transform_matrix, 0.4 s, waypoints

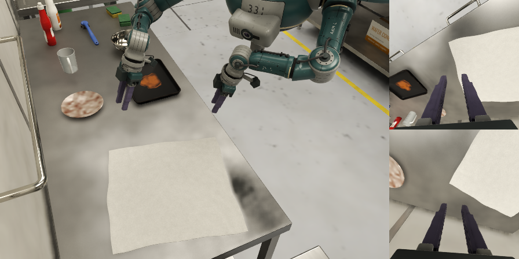R 356 -380 236, 25 -25 -94, 54 84 -8, 30. L 234 -92 222, -8 -32 -94, 92 35 -20, 30. Camera 1094 150 977, -67 -24 -70, -35 93 1
right matrix: -0.801 0.545 0.248 0.356 0.491 0.835 -0.248 -0.380 -0.342 -0.077 -0.936 0.236; gripper: 0.030
left matrix: -0.389 0.917 -0.083 0.234 0.882 0.345 -0.319 -0.092 -0.265 -0.197 -0.944 0.222; gripper: 0.030

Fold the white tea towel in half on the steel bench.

right matrix: -0.646 0.695 0.316 0.388 0.604 0.719 -0.344 -0.418 -0.466 -0.031 -0.884 0.227
left matrix: 0.062 0.992 -0.111 0.206 0.909 -0.102 -0.404 -0.104 -0.412 -0.076 -0.908 0.221
